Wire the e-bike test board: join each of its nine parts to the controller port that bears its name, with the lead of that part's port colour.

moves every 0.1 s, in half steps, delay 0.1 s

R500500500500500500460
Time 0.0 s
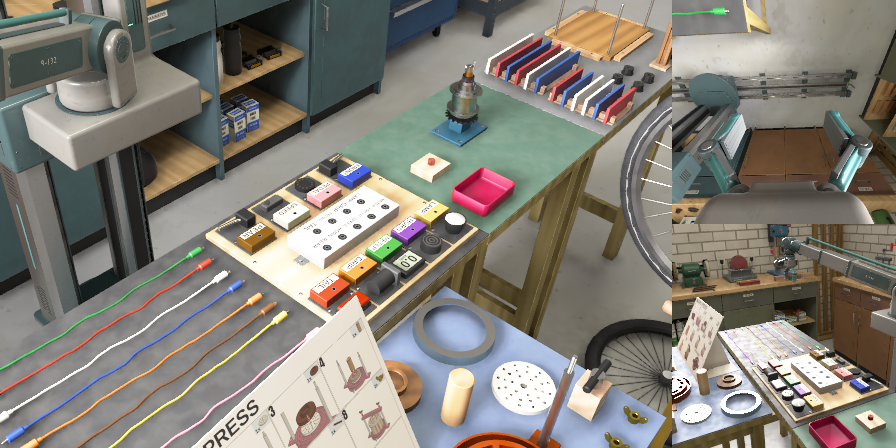C539 R323682435500600500434500425096e331631459

R506500502501502498460
R516502503501506496460
R539506509503512492460
R563512514504520487460
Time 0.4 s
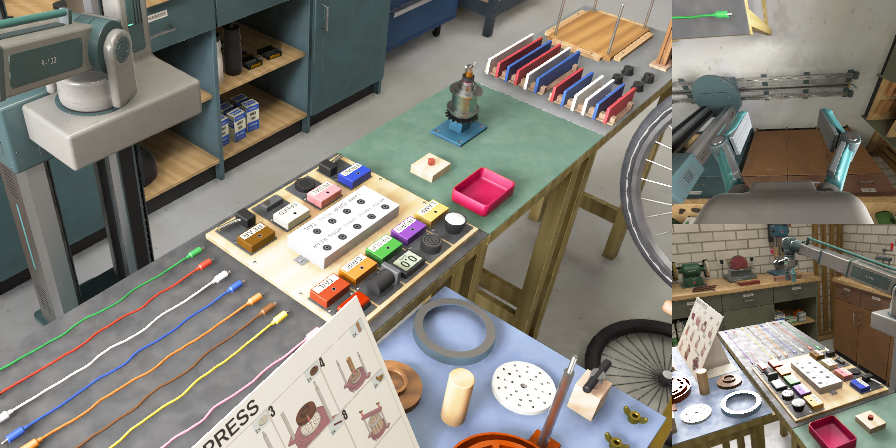C539 R325682436501600501432501426078e331631459

R587518522508526482460
R608524525511532478463
R622528527514536475500
R625530529516538476500
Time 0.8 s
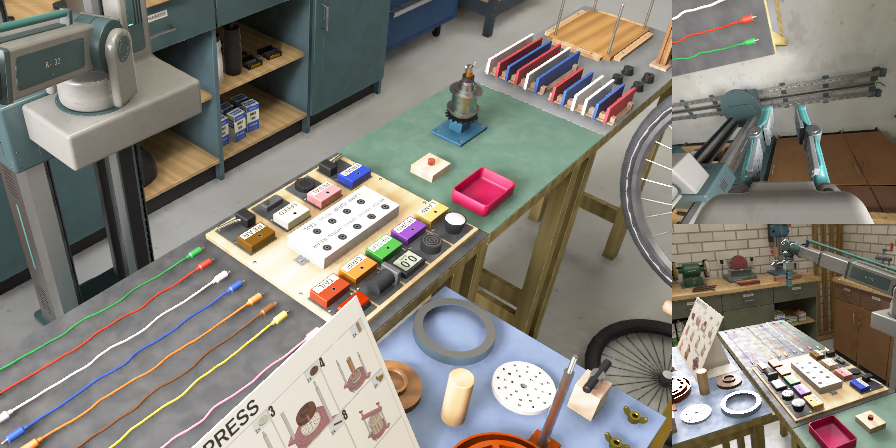C539 R341685440513599504422513439021e338634460

R627532529520538477500
R627532529524538478500
R628532527525536481500
R628532527527536482500
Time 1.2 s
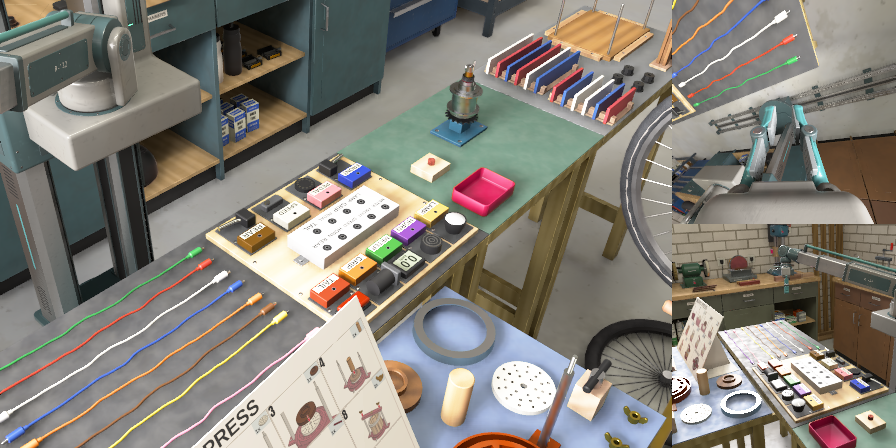C539 R364691445528595512413530461020e350641462

R627532529531534483500
R628532527532534485500
R628534527533532488500
R628534527535532490500
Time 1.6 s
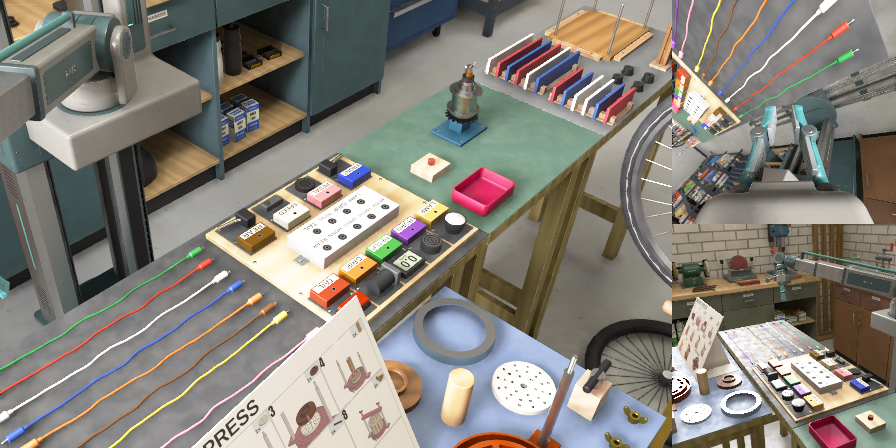C539 R386697450540589522411543487020e364649462

R628534527537530491500
R628534525539528492500
R630534526540528494500
R630534526541526497500
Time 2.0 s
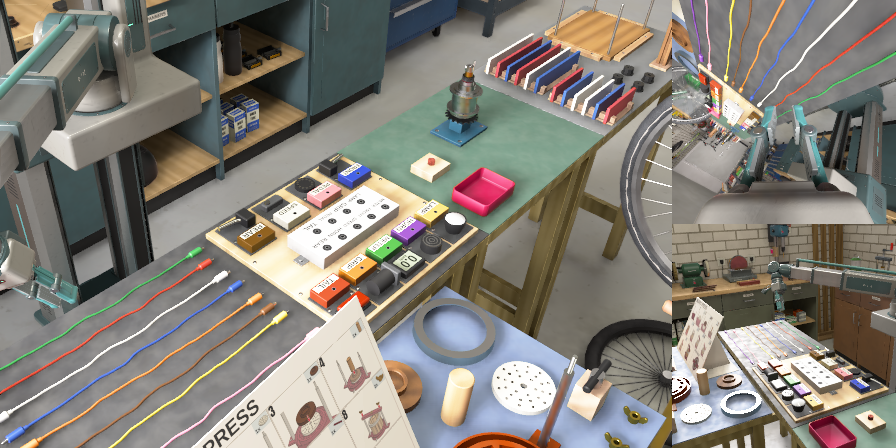C539 R409703454549581533413547513020e379658461

R630534528542524499500
R630534526542524501500
R630534526543522504500
R630534526542522506500
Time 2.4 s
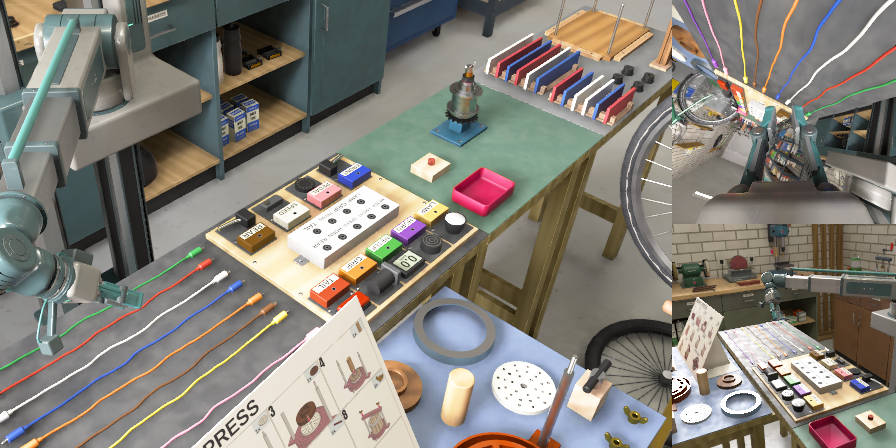C539 R433709459555571545417540538020e396668459

R630534526544520506500
R630534526544518508500
R630534526543516510500
R628536527542514512500
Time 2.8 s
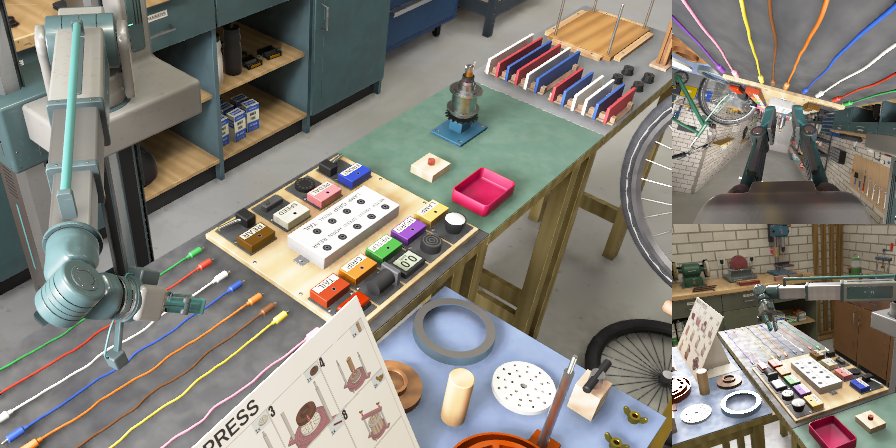C539 R456715464558560556421524556020e415679457

R616534524539512511500
R599532520533510509500
R569528514525508506500
R541520509515506505500
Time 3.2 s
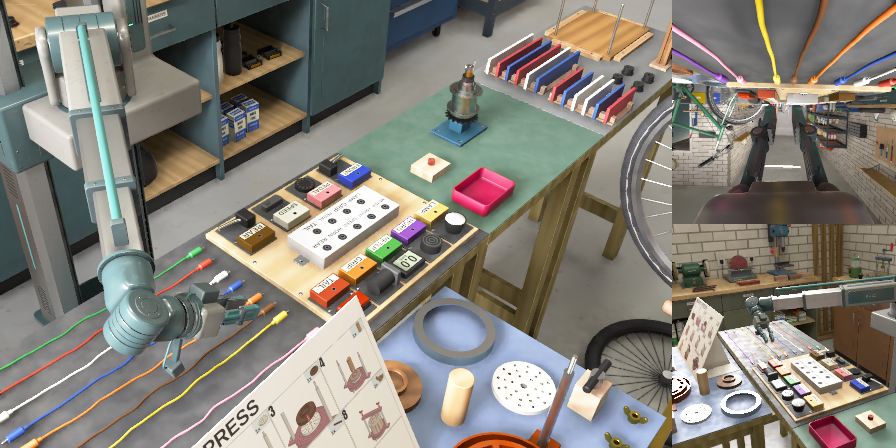C539 R476721468558549565424505565020e433689455

R520512504
hold
R502502501
hold
hold
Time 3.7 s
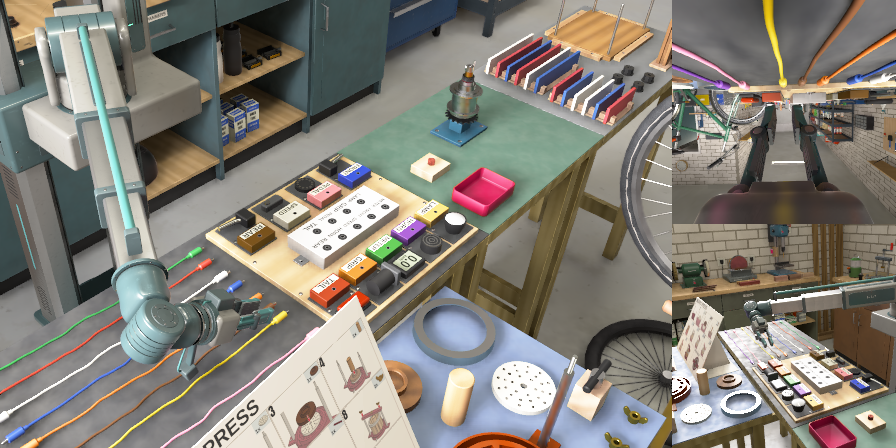C539 R480723469559547566425500566020e438693455

R500502500500500500493
R505508504
R510516509
R517530518
R522538522501498498500
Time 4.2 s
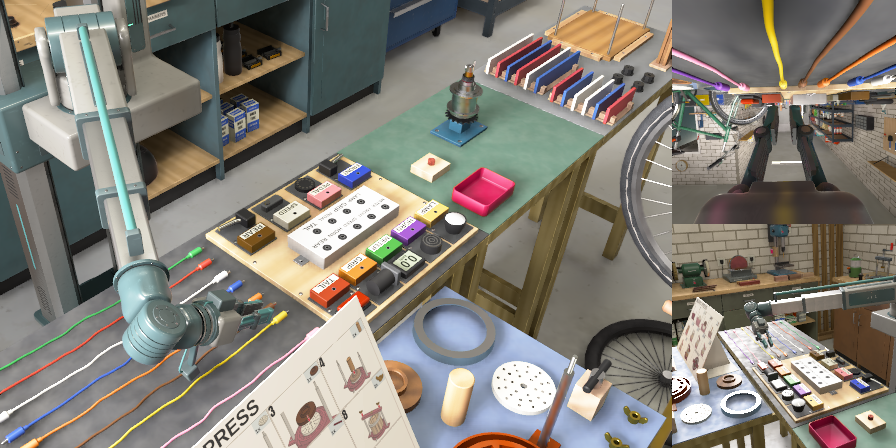C539 R481725470559547566425500566013e438694456

R522540522
R518536516
R510526509
R504520506
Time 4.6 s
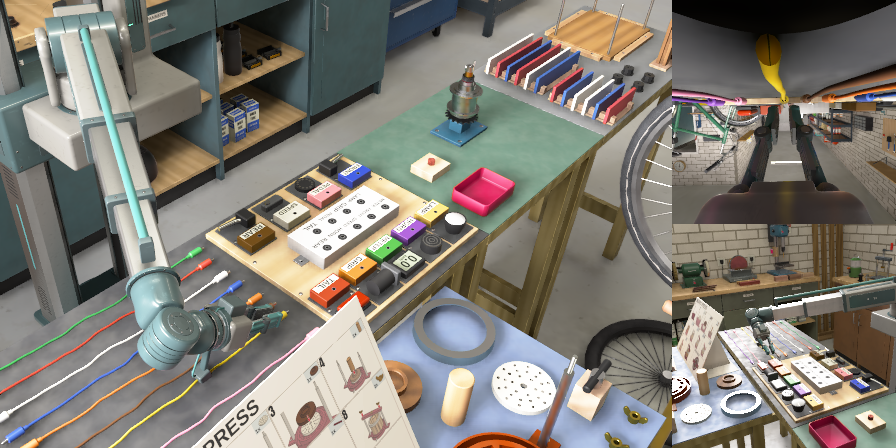C539 R484731474558547567425501566013e442700459

hold
hold
hold
R500500500500500500487
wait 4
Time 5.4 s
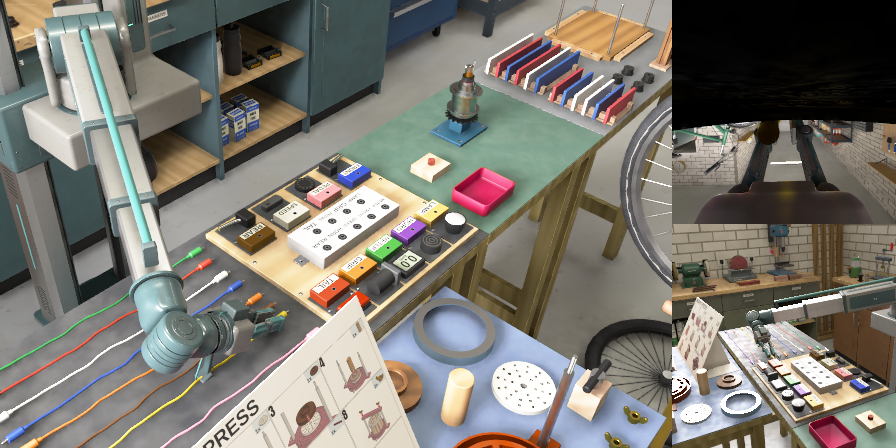C539 R485734474558547566425501566013e442703459

hold
hold
hold
hold
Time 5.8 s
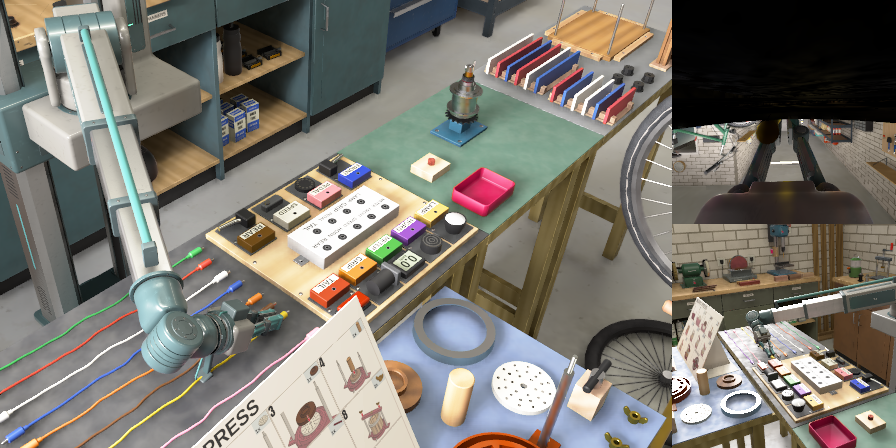C539 R485734474558546567425501566006e442703459

hold
hold
hold
R501492503499498502500
R503480505496498501500
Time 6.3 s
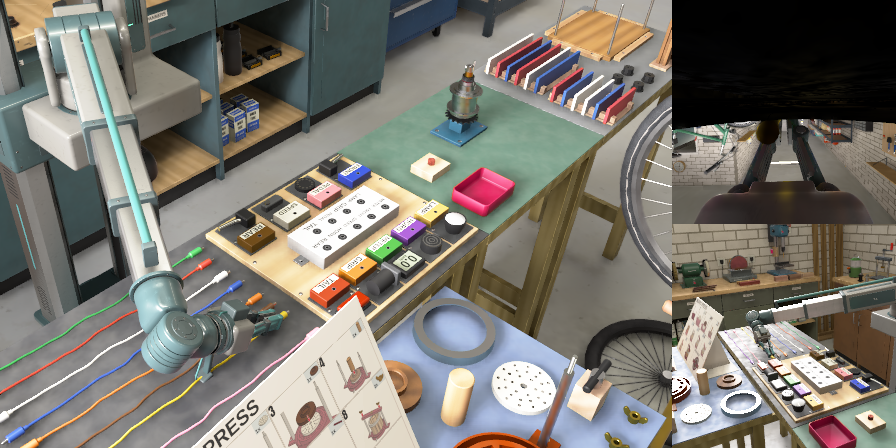C539 R485734474558546567425501566005e442703459

R510460514487492502500
R519442525477486501500
R535428541463478503500
R550424552453470503500
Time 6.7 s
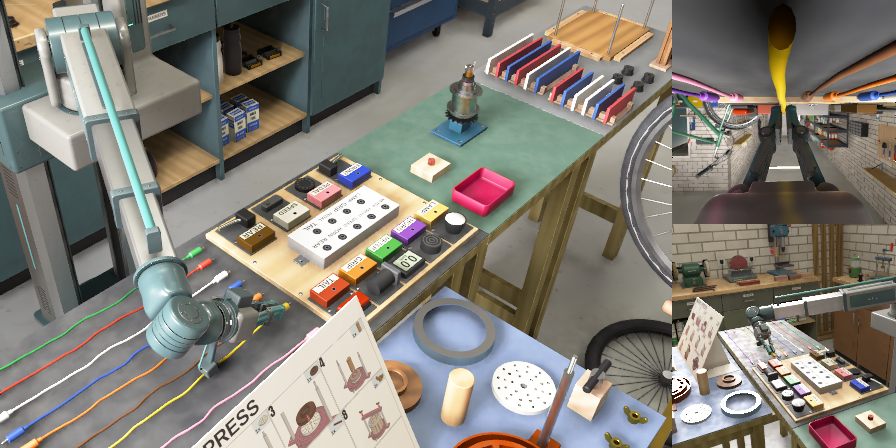C539 R486728476555552566422504562005e445695462

R570434561446466503500
R586448566444464503500
R596464572442464502500
R600474579440464503500
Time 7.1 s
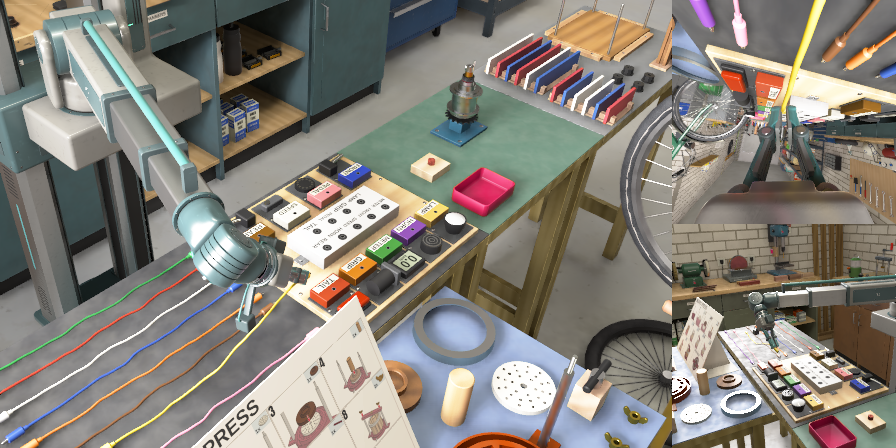C539 R498716486542572556411519542005e461675476

R595480588440464503500
R588484596440464503500
R576486607442464502500
R565486616442464502500
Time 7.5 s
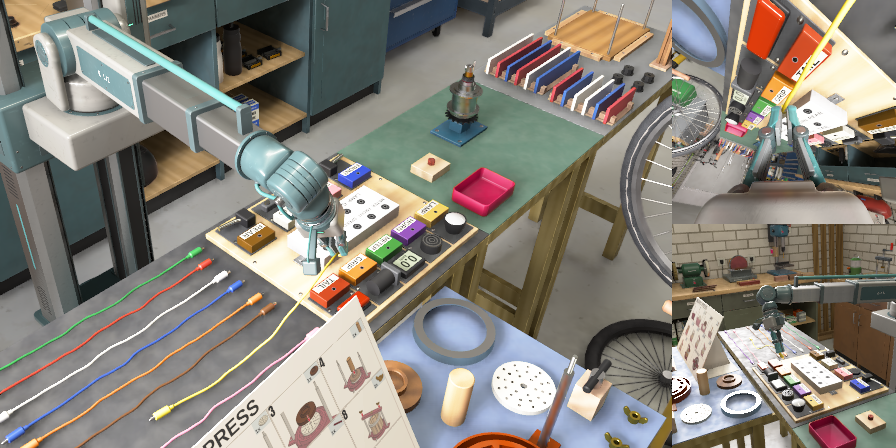C539 R515712501529589534404527512005e481663501

R549488626442464504500
R535490630440464503500
R521492635440464503500
R508494635442464502500
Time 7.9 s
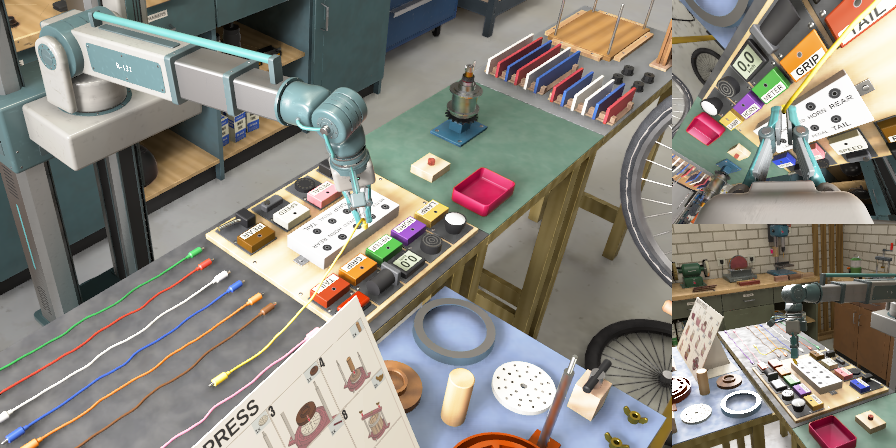C539 R525710523522597505404523481005e491657534

R497500630444464503500
R491508617446466503500
R488518593455472502500
R490522568466478501500
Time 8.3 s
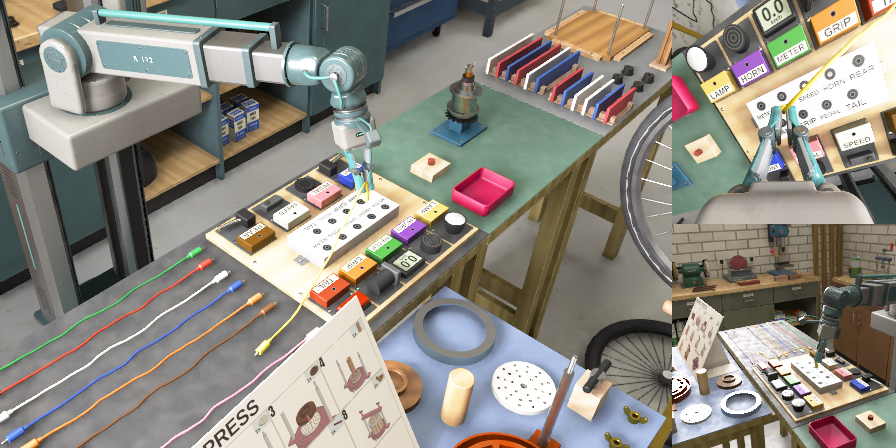C539 R525710546523594476411510455005e489659569

R494522538479486501500
R496518518
R498512506
hold
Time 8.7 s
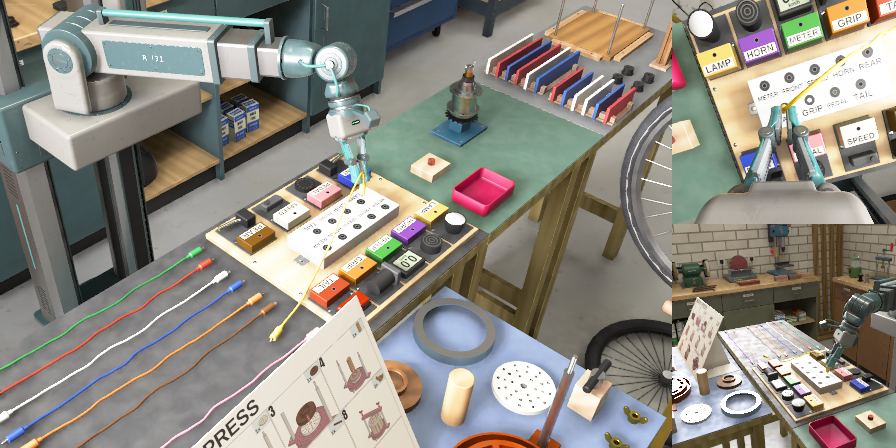C539 R524713555525589463417500445005e485664583

hold
R500500500
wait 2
R500506500496500501500
R500510500
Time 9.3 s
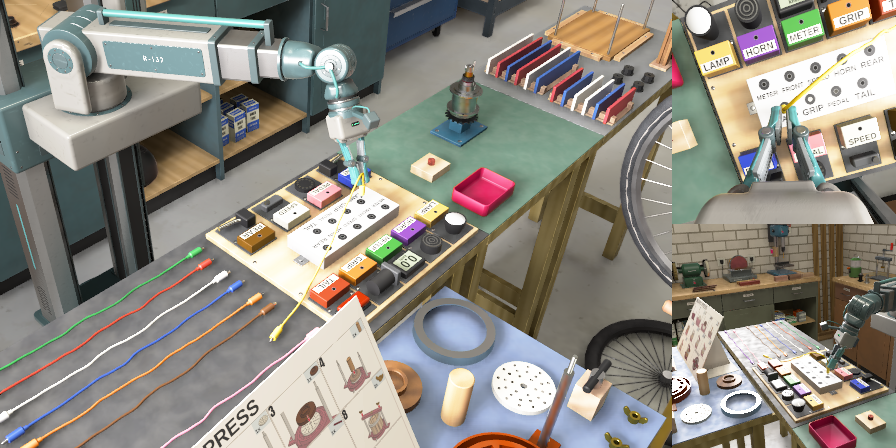C539 R524714555525589463417500445005e485665583

R500516500496500501500
R500516500
R500520500
R500522500
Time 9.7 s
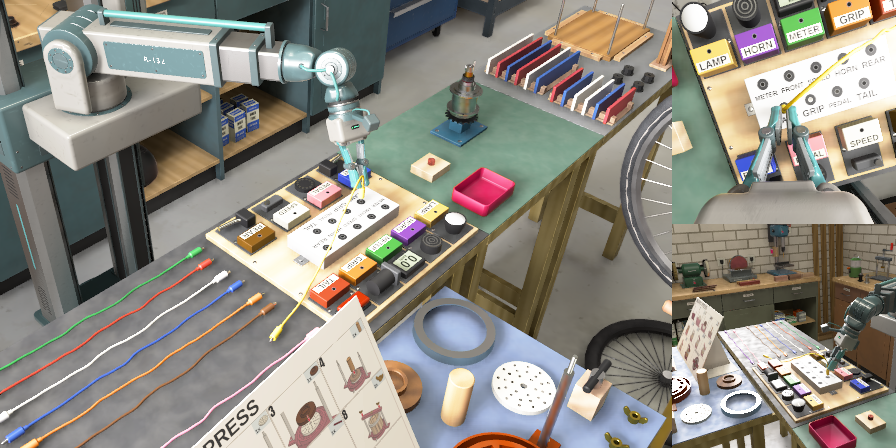C539 R524716555525588461417499445005e485667584

R500522500
R500524500
hold
hold
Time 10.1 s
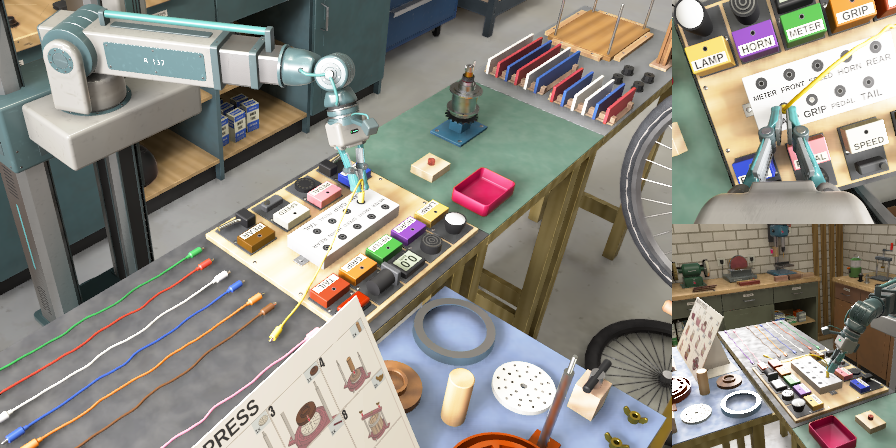C539 R524719555525588460417499445005e485670584

hold
R501508498
R501502498
R500498500
R500498500
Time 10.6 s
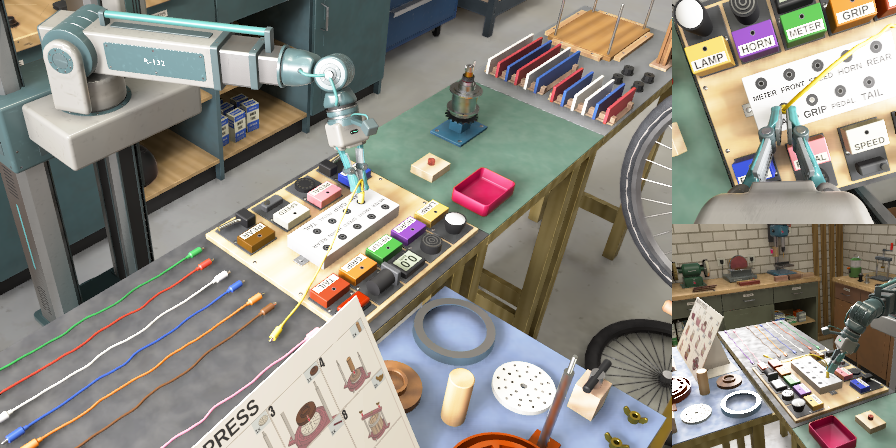C539 R524719555525588460417499445005e485670584

hold
hold
hold
R500498500500500500514
hold
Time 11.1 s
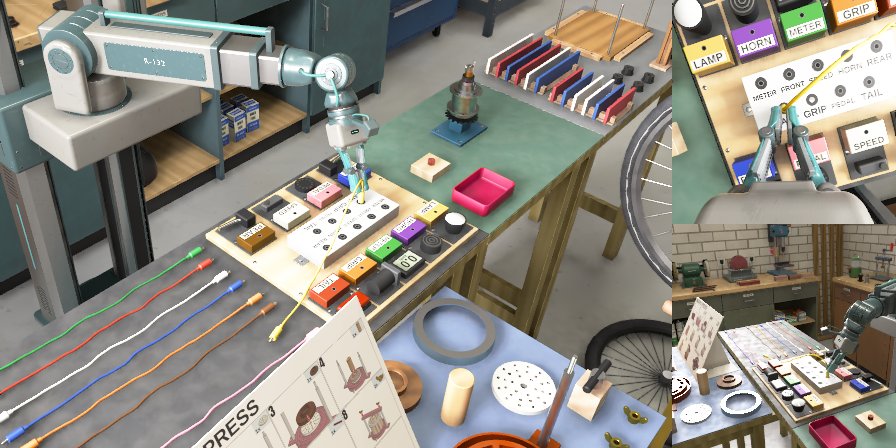C539 R524719555525589461417499445005e485669584

hold
hold
hold
hold
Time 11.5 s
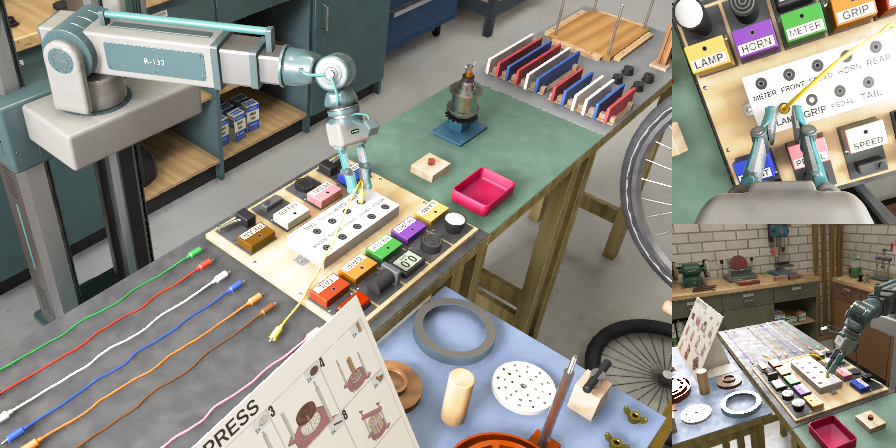C539 R524718555525588461417499445020e485669584

R500498500
R500490500
R500478500
R499460496499496504500
R495450490498492506500
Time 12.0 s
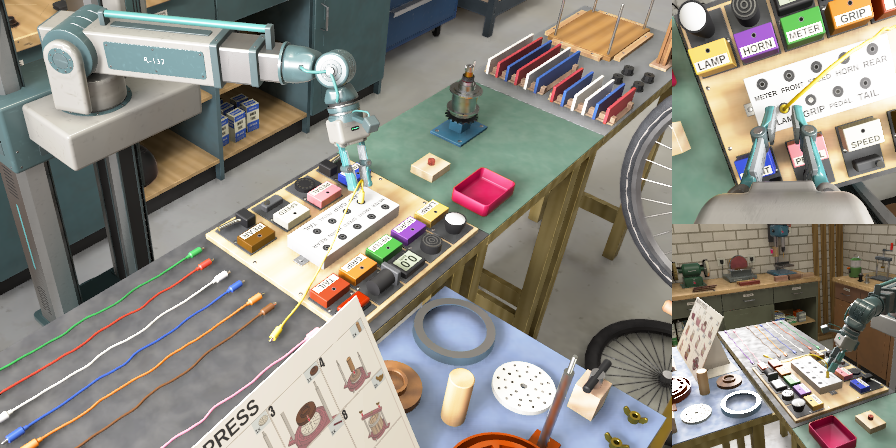C539 R524716555525588461417499445020e485668584

R490450473498482514500
R482460458499474523500
R476480437498462533500
R470500425497454541500
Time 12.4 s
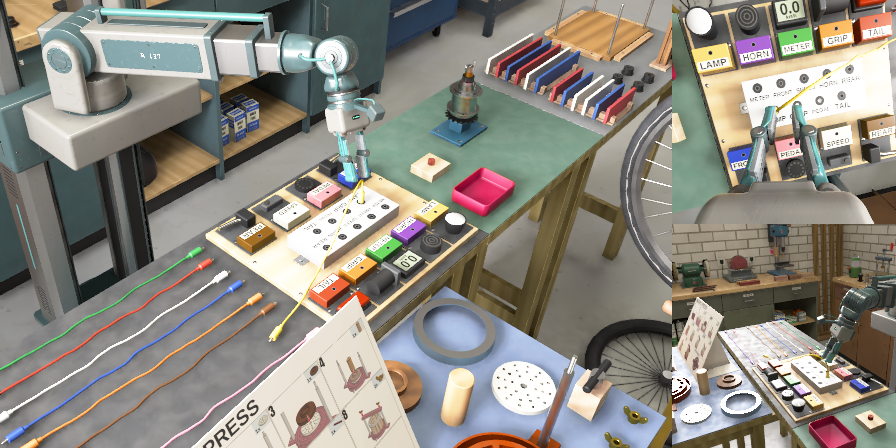C539 R522708550521590462424490435020e486660580

R467514415498448546500
R466518413497446547500
R464518410497444547500
R464518412495444547500
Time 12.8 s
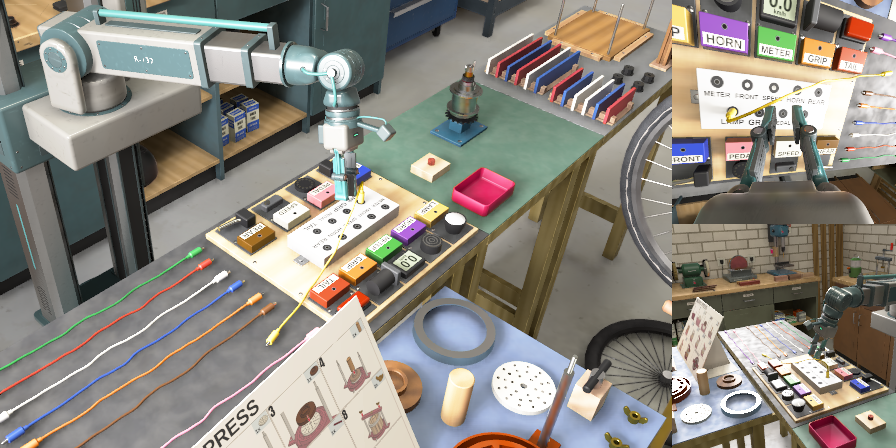C539 R516710535507594466453472416020e488659566

R464520412495446547500
R466520413497446547500
R466518413497446547500
R466518413497444547500
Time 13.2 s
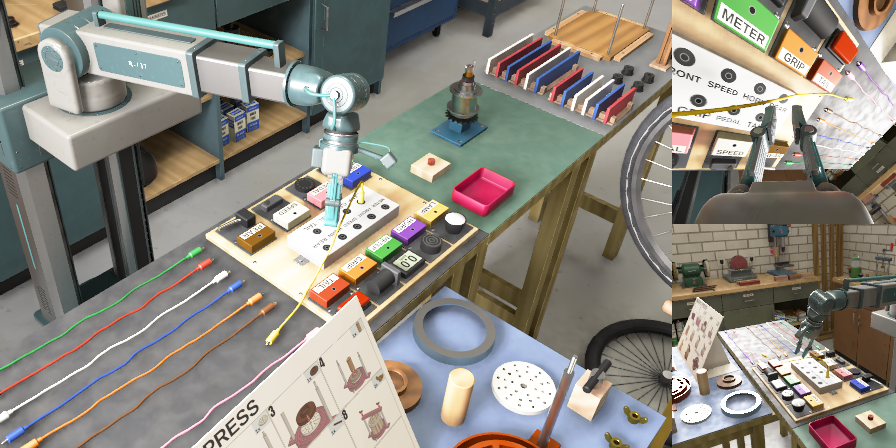C539 R509713520492593463493463407020e491662554

R465520415497444547500
R465520415495444547500
R465520415495446547500
R465520415496446545500
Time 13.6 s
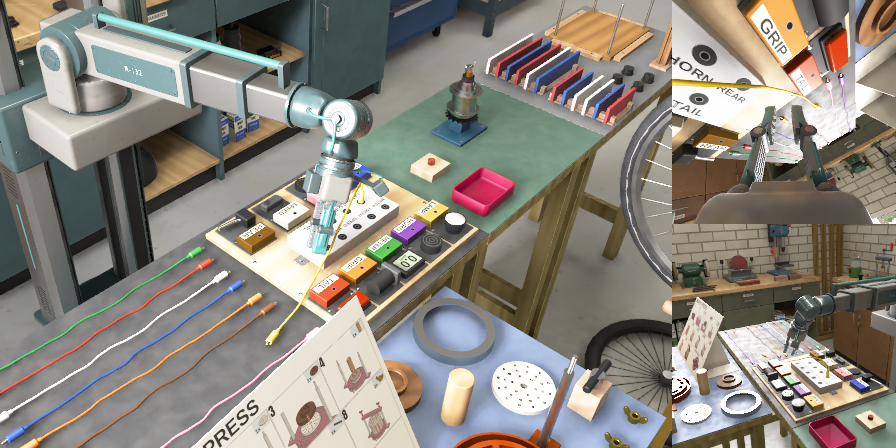C539 R503717504479588457535465413020e493667543

R465520415498446546500
R465522415497446547500
R464522417497446547500
R465522421496446545500
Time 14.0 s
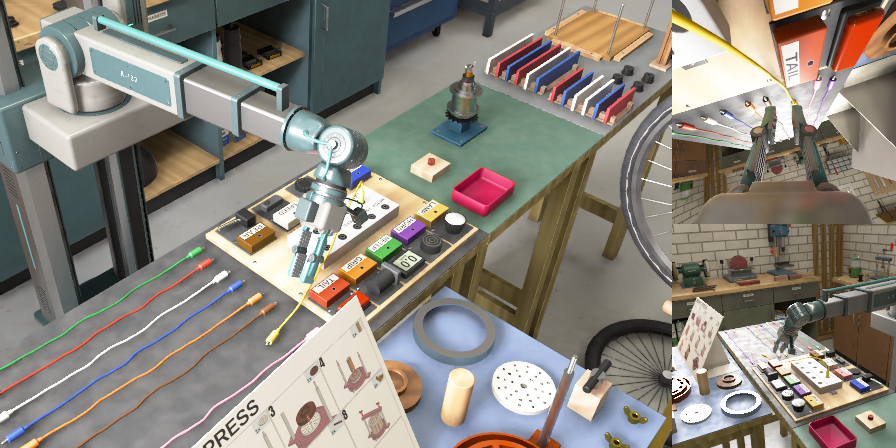C539 R497720489471580447570479431020e493674534

R470522431498454539500
R474520443498462531500
R485518463498474520500
R490514478498484512500
